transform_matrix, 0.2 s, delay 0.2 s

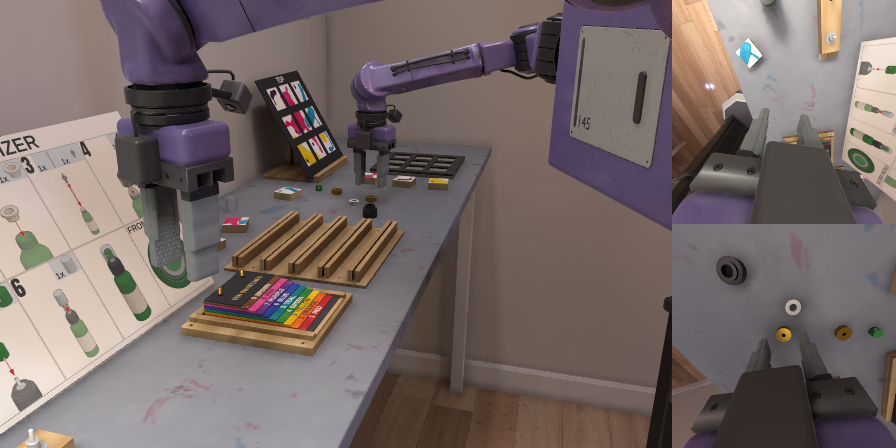R 322 -615 909, 0 0 -100, 82 -58 0, 42. L 629 201 1062, 0 0 -100, 69 -72 0, 42. Base. Camera 553 752 1273, -11 -94 -32, -99 11 -1
right matrix: 0.579 0.815 0.003 0.322 0.815 -0.579 -0.001 -0.615 0.001 0.003 -1.000 0.909; gripper: 0.042
left matrix: 0.724 0.690 -0.002 0.629 0.690 -0.724 -0.001 0.201 -0.002 0.000 -1.000 1.062; gripper: 0.042
base: 0.000 0.000 0.000

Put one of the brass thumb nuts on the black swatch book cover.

right matrix: 0.580 0.815 0.004 0.321 0.815 -0.580 -0.001 -0.614 0.001 0.003 -1.000 0.879
base: 0.000 0.000 -0.001
